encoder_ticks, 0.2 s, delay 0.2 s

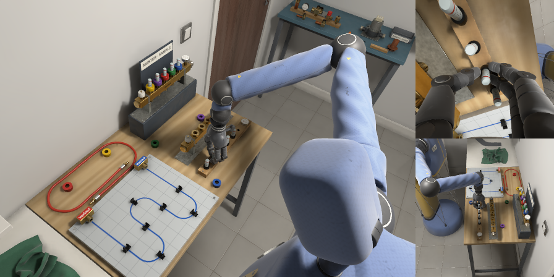R joints 110 55 -126 119 -68 0 -15, 632 -359 50, 0 -1 -100, -97 24 0, 14, tips 0 -20 176, 15 17 178, -15 17 178. Torso joints 736. Camera 85 301 1118, 45 -49 -75, -67 -74 9
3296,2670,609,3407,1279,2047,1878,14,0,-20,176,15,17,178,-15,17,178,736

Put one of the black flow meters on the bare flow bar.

3307,2673,615,3412,1267,2056,1881,0,0,-4,170,15,5,173,-15,4,173,736
